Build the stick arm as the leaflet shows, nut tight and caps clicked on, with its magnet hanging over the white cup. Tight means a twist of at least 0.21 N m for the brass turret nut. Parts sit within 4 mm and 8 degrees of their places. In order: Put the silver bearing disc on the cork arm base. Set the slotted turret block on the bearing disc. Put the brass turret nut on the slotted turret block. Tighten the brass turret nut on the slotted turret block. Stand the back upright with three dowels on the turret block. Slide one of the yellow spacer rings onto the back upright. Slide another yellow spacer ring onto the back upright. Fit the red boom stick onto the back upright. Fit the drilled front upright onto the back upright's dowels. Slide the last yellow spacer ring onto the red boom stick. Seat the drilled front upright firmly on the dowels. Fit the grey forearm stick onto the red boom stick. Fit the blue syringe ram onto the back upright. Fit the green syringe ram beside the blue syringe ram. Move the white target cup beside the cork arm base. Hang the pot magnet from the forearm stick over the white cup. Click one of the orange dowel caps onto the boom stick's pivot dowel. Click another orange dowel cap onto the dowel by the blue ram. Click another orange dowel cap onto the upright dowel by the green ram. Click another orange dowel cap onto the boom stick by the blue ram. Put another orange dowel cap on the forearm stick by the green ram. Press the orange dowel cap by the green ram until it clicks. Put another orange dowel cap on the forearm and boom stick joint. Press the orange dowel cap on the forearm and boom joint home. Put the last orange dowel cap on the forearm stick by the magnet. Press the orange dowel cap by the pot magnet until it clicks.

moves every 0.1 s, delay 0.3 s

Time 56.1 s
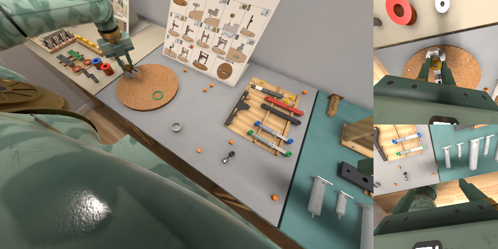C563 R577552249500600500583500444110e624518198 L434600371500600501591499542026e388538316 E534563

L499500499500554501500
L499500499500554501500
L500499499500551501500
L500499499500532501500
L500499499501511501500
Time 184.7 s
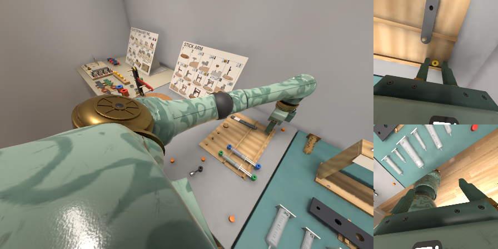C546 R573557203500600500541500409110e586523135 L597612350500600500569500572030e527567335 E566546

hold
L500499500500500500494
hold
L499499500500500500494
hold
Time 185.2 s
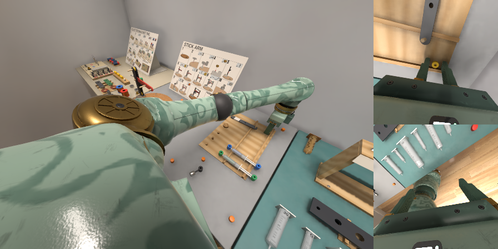C546 R573557203500600500541500409110e586523135 L597614350500600500569500572030e526568335 E566546

L499500500500500500494
hold
hold
hold
L500496500500500500494
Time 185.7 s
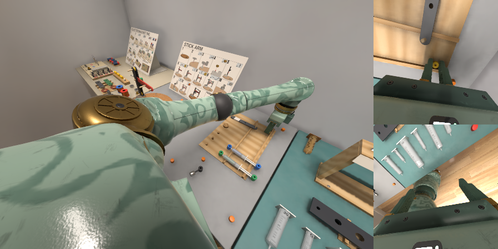C546 R573557203500600500541500409110e586523135 L597614350500600500569500572016e526568335 E566546

L500491500
L500485500
L499482502502501499500
L499481507507503498500
L499482512514504498500
L498481517520506497500
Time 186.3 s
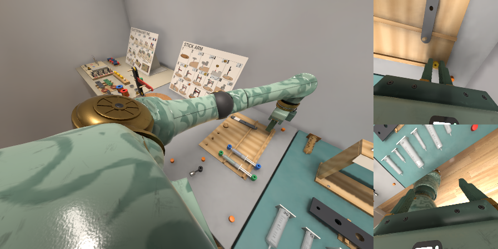C546 R573557203500600500541500409110e586523135 L597610350501600501569499572015e527566335 E566546

L495479520523507496500
L488479523527508496500
L482480526531509497500
L474481527533509498500
L468480525533509498500
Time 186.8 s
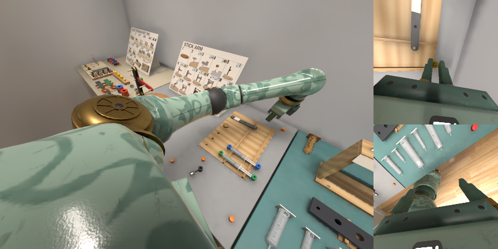C546 R573557203500600500541500409110e585523135 L595599359508594533575473560015e522566340 E566546

L461479523532509497500
L454478522532509497500
L447477520530509497500
L443479519527508497500
L440486520523505499500
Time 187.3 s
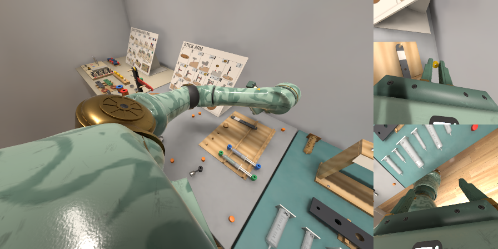C546 R573557203500600500541500409110e585523135 L578588372523558578580443518015e502569352 E566546

L439493521520502501500
L440500522517500503500
L439506522514500504500
L438509520513500505500
L438509517512500506500
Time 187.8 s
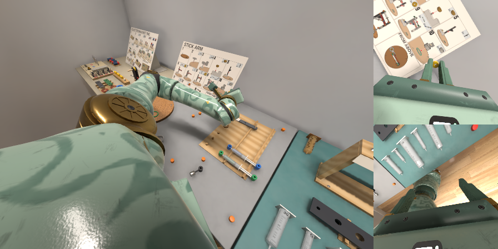C546 R573557203500600500541500409110e586523135 L547581382534518592579441483015e467561361 E566546

L438509514511500507500
L437508511510501508500
L437506505508503509500e474464486
L437505500507504510500e478465485
L437505495506505510500
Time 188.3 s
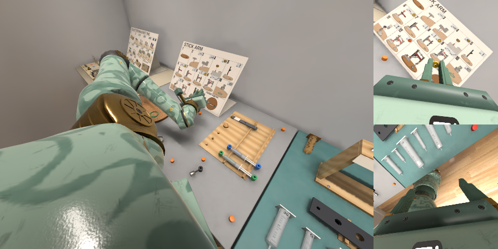C546 R573557203500600500541500409110e586523135 L513586391534500594584455469015e442543357 E566546

L438506491504506510500
L439506489502506511500
L440507487501507511500
L441505488501509510500
L445500490502511509500
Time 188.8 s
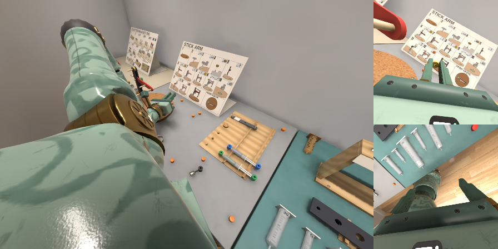C546 R573556203500600500541500409110e586523135 L479589389544498590587475457015e432524350 E566546

L453491493503512508500
L463484496504511506500
L475480499505511504500
L484479500505510502500
L490481500505508500500
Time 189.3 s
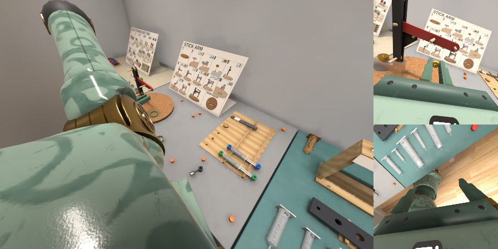C546 R573556203500600500541500409110e586523135 L451588383560504580580492440015e431516346 E566546

L495486500504506500500
L498492500
hold
hold
hold
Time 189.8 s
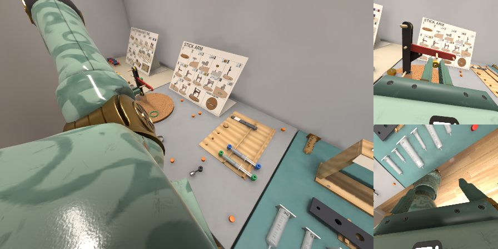C546 R573556203500600500541500409110e586523135 L444579383572500570570499428015e429511342 E566546

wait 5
L501497500500495500500
L501495501500489500500
L501494500501486499500
L501494500501487499500
L501496500500492500500
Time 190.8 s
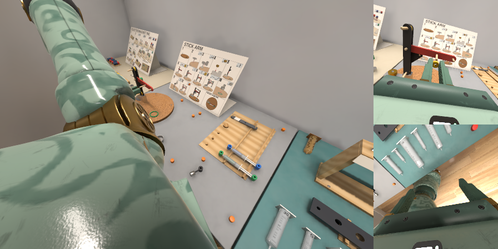C546 R573556203500600500541500409110e586523135 L444578383568500573573499432015e429510342 E566546

hold
hold
hold
L500500501
L502500502
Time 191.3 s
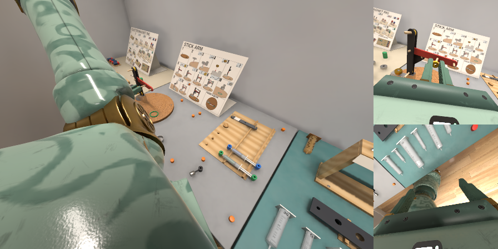C546 R573557203500600500541500409110e586523135 L445576383556499583583499444015e429506340 E566546

L502500503
L502499502
L501499501
L500500501500501500500
L500500502500503500500
L500500502500505500500
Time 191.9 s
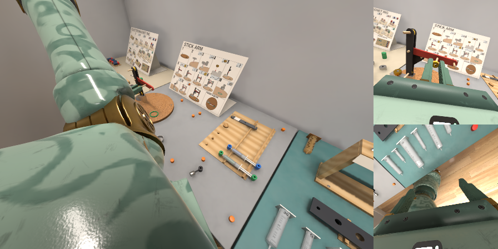C546 R573556203500600500541500409110e586523135 L446576384556499583583499444015e430506340 E566546

L500500501500507500500
L500501501500507500500
L500501501500507500500
L500500501500506500500
L501500502500504500500
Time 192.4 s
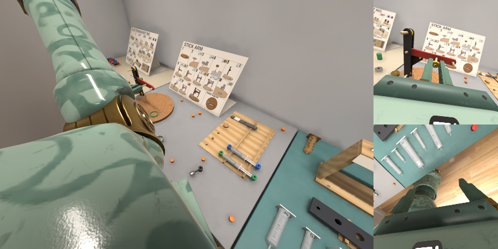C546 R573557203500600500541500409110e586523135 L446576384562499578578499438015e430507341 E566546

L503500503
L503500503
hold
L501500502
hold
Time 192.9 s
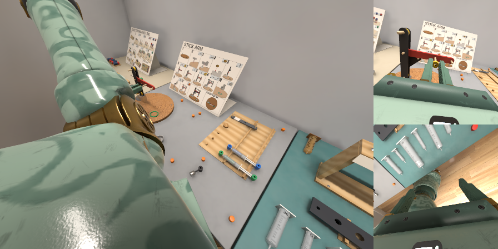C546 R573557203500600500541500409110e586523135 L447576385569499572572499431015e430508342 E566546

hold
hold
hold
hold
hold
hold
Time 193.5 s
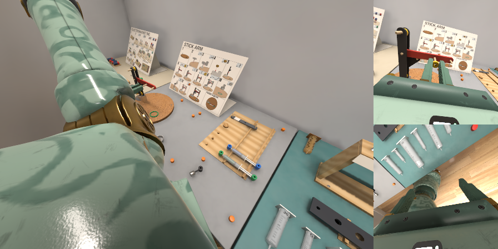C546 R573557203500600500541500409110e586523135 L447576385569499572572499431015e430508342 E566546

L498500499500495500500
L495500497500490500500e501497500
L494500496500489500500
L495500495500491500500
L496502497500499500500
L497504499500509500500
L498506500499513500500
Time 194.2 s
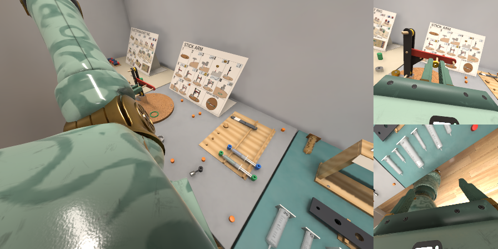C546 R573557203500600500541500409110e586523135 L445577384559499580580499441015e430507341 E566546

L499505499499513500500
L499503499500508500500
hold
hold
hold
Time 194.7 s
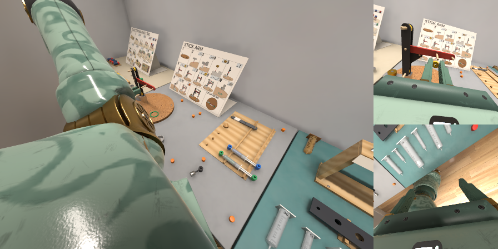C546 R573557203500600500541500409110e586523135 L444579383571499570570499429015e429510342 E566546

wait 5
L501498500501494500500
L503496500501488499500
L503496500501486498500
L503496500502486498500
L503496500502486498500
